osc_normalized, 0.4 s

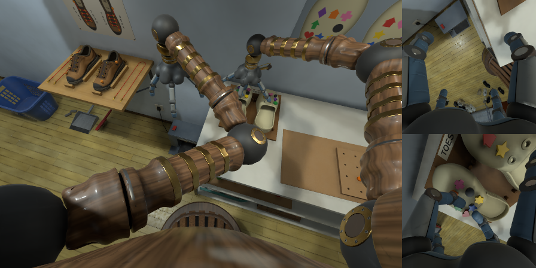R 786 -205 112, 0 0 -100, -90 44 0, 28, tips 0 -24 163, 144 0 159, 0 24 163, -142 0 161. L 633 127 258, 0 0 -100, 0 -100 0, 195, tips 0 110 179, 110 0 179, 0 -110 179, -110 0 179. Base. Camera 104 -1 856, 48 2 -88, 4 -100 0

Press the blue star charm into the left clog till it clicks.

[0.036, -0.020, -0.058, 0.000, 0.000, 0.000, 0.72, 0.000, 0.000, 0.000, 0.000, 0.000, 0.000, 0.000, 0.000, 0.000, 0.004, 0.000, 0.006, 0.000, 0.000, 0.000, 0.000, 0.000, 0.000, -1.00, 0.000, 0.000, 0.000, 0.000, 0.000, 0.000, 0.000, 0.000, 0.000, 0.000, 0.000, 0.000, 0.000, 0.000, 0.000]
